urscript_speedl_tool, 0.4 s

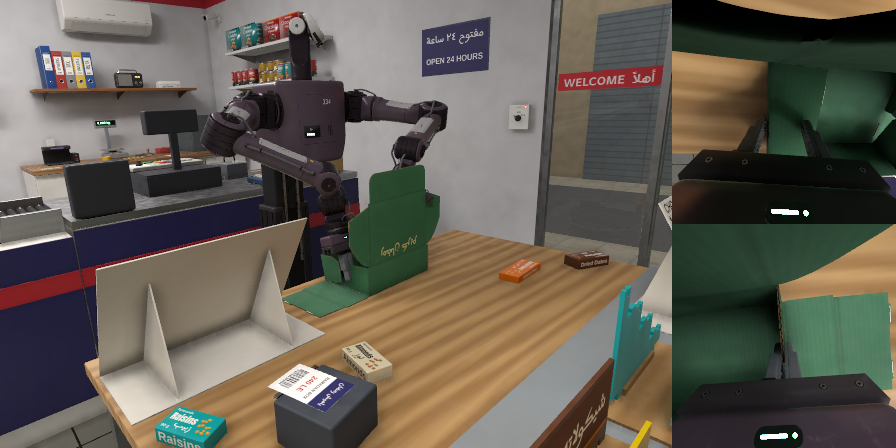R 18 451 1150, 20 95 -23, -75 0 -66, 2. L 184 410 1319, -8 99 -7, -73 -10 -67, 51. Base. Camera 493, -1 25 97, 100 5 0

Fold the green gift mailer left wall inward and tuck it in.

speedl(in_tool([0.000, 0.000, 0.000, 0.00, 0.00, 0.00]), a=5) # right
rq_move(254) # right
speedl(in_tool([0.000, 0.000, 0.000, 0.00, 0.00, 0.00]), a=5) # left
rq_move(136) # left
set_base([0.000, 0.000, -0.002])
